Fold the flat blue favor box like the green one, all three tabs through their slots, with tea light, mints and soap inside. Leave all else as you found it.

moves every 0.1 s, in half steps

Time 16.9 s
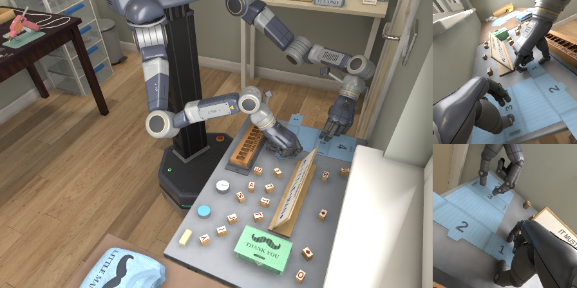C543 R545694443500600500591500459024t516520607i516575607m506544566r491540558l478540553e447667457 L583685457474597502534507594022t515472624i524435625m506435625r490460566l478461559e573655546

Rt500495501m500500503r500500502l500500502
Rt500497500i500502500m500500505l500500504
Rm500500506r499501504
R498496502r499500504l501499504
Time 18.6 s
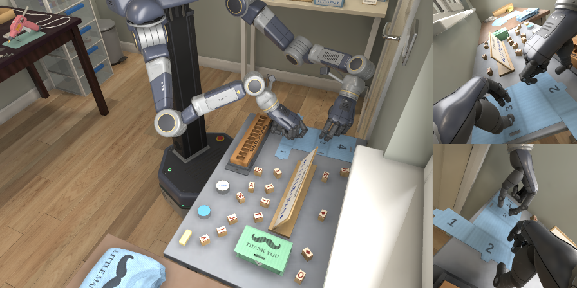C543 R552689459504600498591495459030t516516607i516578607m506543574r490540566l479539560e453667459 L583685457474597502534507594022t515472624i524435625m506435625r490460566l478461559e573655546

hold
R502502504 L503508508
R507506507500498498500 L507516511500498500500
L505520508
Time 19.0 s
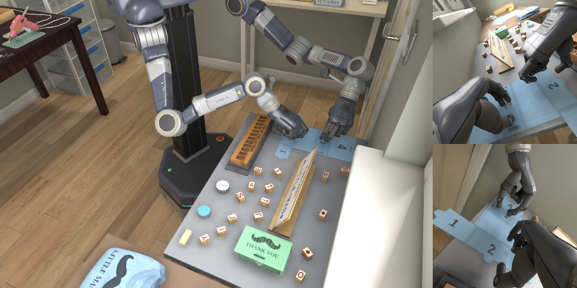C543 R553690460505600498591495460030t516516607i516578607m506543574r490540566l479539560e454668460 L584687459474597502533507594022t515472624i524435625m506435625r490460566l478461559e573656547

R500500504 L500518504
L498518502
L498520502
hold
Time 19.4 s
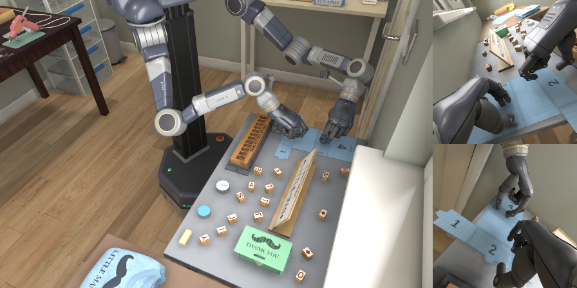C543 R553690461505600498591494460030t516516607i516578607m506543574r490540566l479539560e454668460 L584689459475597501533507594021t516471624i524435625m506435625r490460566l478461559e573656547

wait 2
Lt498501501
R500500498 Lm500500501
hold
Lt497501501
hold
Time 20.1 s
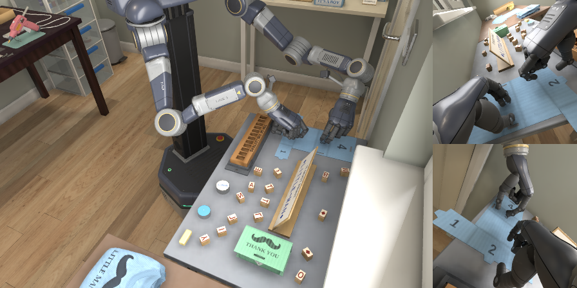C543 R553690460505600498591494460030t516516607i516578607m506543574r490540566l479539560e454668460 L584689459475597502533507594021t516471625i524435625m506435625r490460566l478461559e573656547

hold
Lt496501500m501499500
R500504498
R502512498 Lt496502500
R502516500
R502516500 Lt495502500
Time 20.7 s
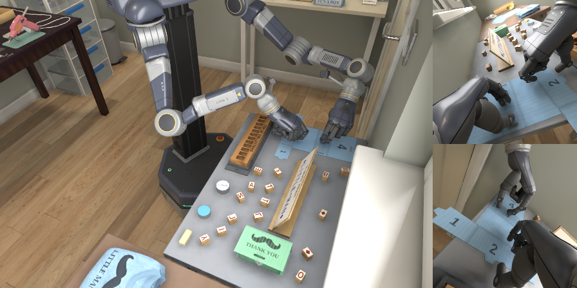C543 R553692460505600498591494460030t516516607i516578607m506543574r490540566l479539560e453668461 L584689459475597502533507594022t516471624i524435625m507435625r490460566l478461559e573656547

R504512498
R506506497 Lm499499501
R508504497
R510504495 Lt495502501
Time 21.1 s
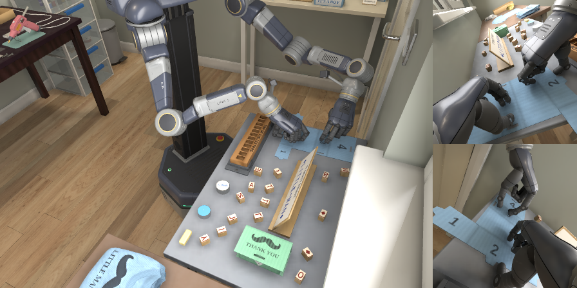C543 R554694460505600498591494460030t515516607i516578607m506543574r490540566l479539560e454668461 L584689459475597502533507594022t515472624i524435625m506435625r490460566l478461559e573656547

R510500495
R508494495500500500500
R506486497 Lm500498500
R506480499
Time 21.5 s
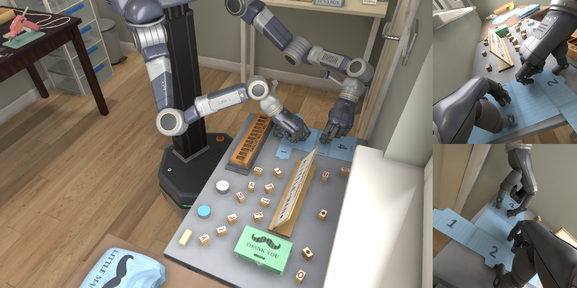C543 R555693459504600498591495460032t515514608i516578607m506543574r490540566l479539560e455667460 L584689459475597502533507594022t515472625i524435625m506435626r490460566l478461559e573656547

R508474499t501502499
R512468497 Lm500501500
R517462492t502503499e520472482
R521458490
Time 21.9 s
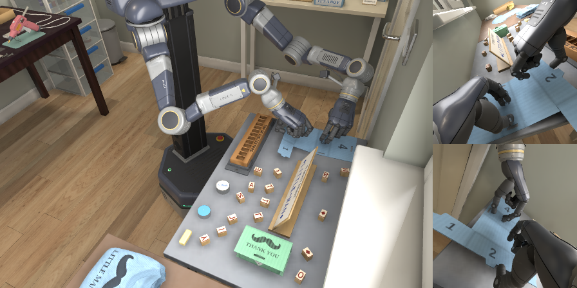C543 R557686458505600498591495460032t515514608i516578607m506543574r490540566l479539560e458664458 L584689459475597502533507594022t514472625i524435625m506434626r490460566l478461559e573656547

R525456485t502503498 Lt497502500
R530454479t502503498
R534454474 Lt498502500
R535456470t499501499
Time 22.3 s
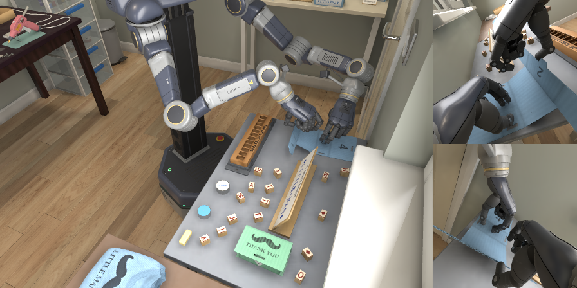C543 R563676454505600498592495460029t518517607i516578607m506543574r490540566l479539560e465656454 L584689459475597502533507594022t514472624i524435625m506434625r490460566l478461559e573656547

R537462470
R539470472t498500500
R540478476 Lt498502501
R538484478t499499500
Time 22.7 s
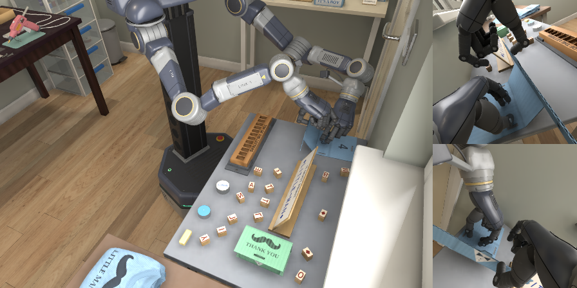C543 R571669448505600498592495460029t516517607i516578607m506543574r490540566l479539560e473649453 L584689459475597502533507594022t514472624i524435625m506434625r490460566l478461559e573656547

R529490485t499499500
R511496493
Rt499499500
Lm501501500
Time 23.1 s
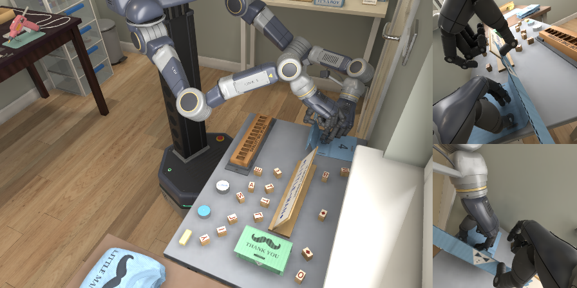C543 R575668446505600498591495460030t516516607i516578607m506543574r490540566l479539560e476646454 L584689459475597502533507594022t515471624i524435625m506434625r490460566l478461559e573656547

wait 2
Lt498503501
R500502500 Lm499499500
hold
R500502500
hold
Lt498504501
R496502502
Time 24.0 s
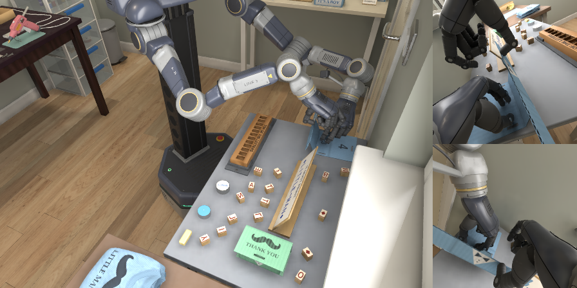C543 R575668446505600498591495460030t515516607i516578607m506543574r490540566l479539560e475646454 L584689459475597502533507594021t515471625i524435625m506434625r490460566l478461559e573656547

R477508512e481510494
R456516525t501500500e463524492
R445526532
R442530538
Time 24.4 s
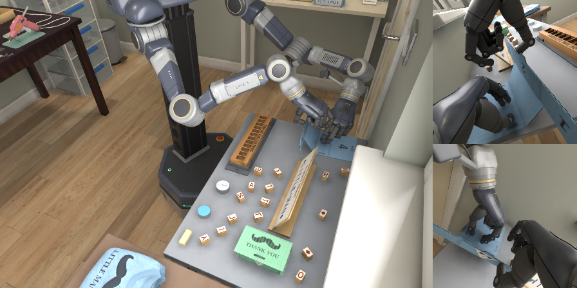C543 R567671451505600498591494460030t516515607i516578607m506543574r490540566l479539560e468652453 L584689459475597502533507594022t515471625i524435625m506434625r490460566l478461559e573656547

R436518543 Lt498504500
R434504543
R441494536
R455488529 L496520502
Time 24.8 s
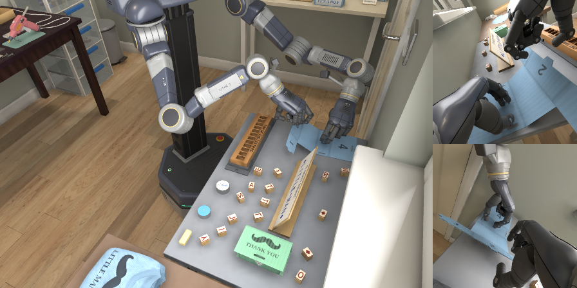C543 R553673460506600498591494460030t516516607i516578607m506543574r490540566l479539560e459660455 L584689458475597502533507594022t515472624i524435625m506435625r490460566l478461559e573656547

R474490517
hold
hold
hold
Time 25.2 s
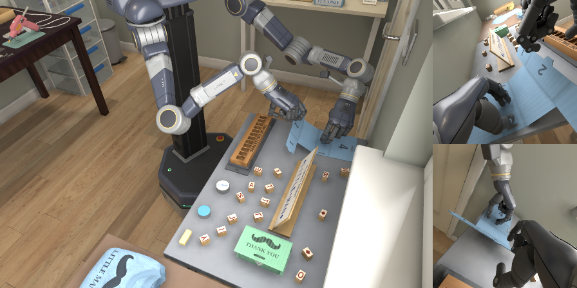C543 R550672462505600498591494460030t516516607i516578607m506543574r490540566l479539560e457661455 L584689458475597502533507594022t515472624i524435625m506435625r490460566l478461559e573656547

Lt497503501
hold
hold
Lm501500500
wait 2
Rt500500501i500501502m500500501 Lt497503502
Rt501496508i500507510m500501512 Lm499500500
Rt502487514i502517516m499510532
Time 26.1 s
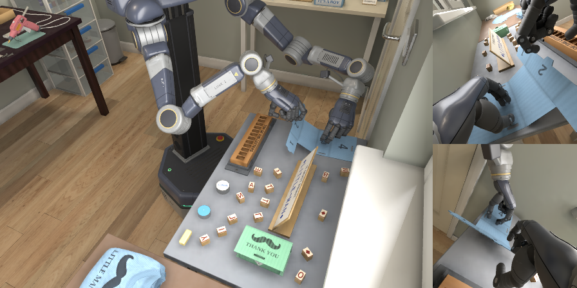C543 R550672462505600498591495460033t516515610i516581612m506543578r490540566l479539560e458661455 L584689458475597502533507594022t515472625i524435625m507435625r490460566l478461559e573656547

R502500500t499478514i504524513m499538546
Rt498479508i507517506m501559536
Rt499487502m501544516
Rt499495500i504502500m501525502 Lt497504500
